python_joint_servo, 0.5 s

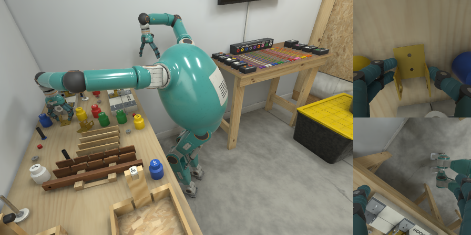R joints 133 85 -72 127 -57 98 75, 356 -200 1061, 0 0 -100, -100 1 0, 126, tips 0 -75 146, 12 74 147, -12 74 147. L joints 111 82 -92 73 -75 81 46, 575 439 892, 0 1 -100, 85 52 1, 47, tips 0 33 145, 12 -31 146, -12 -33 146. Torso joints 400. Base. Camera -387 948 1443, 36 -73 -57, -92 -40 -7
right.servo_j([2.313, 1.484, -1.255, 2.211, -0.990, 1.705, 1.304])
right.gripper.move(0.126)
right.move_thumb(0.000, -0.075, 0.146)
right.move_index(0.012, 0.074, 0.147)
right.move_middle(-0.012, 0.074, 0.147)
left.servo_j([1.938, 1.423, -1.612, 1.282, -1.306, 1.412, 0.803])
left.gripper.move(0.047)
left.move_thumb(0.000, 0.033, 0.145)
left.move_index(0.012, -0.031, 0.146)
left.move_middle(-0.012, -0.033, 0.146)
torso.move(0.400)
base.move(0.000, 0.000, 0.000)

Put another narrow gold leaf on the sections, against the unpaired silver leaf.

right.servo_j([2.313, 1.485, -1.255, 2.212, -0.989, 1.705, 1.304])
left.servo_j([2.001, 1.435, -1.580, 1.268, -1.304, 1.508, 0.731])
left.gripper.move(0.023)
left.move_thumb(0.000, 0.015, 0.142)
left.move_index(0.012, -0.017, 0.144)
left.move_middle(-0.012, -0.015, 0.143)
